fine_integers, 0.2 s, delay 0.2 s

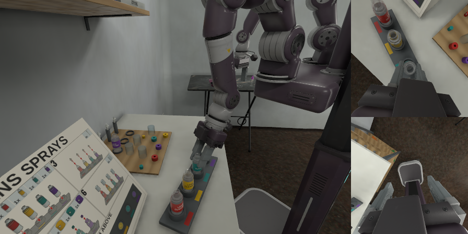R 349 -29 1019, 0 0 -100, 0 -100 0, 94. L 107 493 892, 6 43 -90, 99 -15 0, 31. Base. Camera -230 824 1284, 73 -53 -44, -60 -80 -3
34870,-2899,101879,31402,-6,-25,9400,10694,49274,89206,-21263,-18270,-4865,3115,0,0,0

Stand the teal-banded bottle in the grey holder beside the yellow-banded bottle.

34877,-2801,101894,31406,-1,-16,9400,10669,49298,88975,-21315,-18302,-4742,4415,-3,12,1
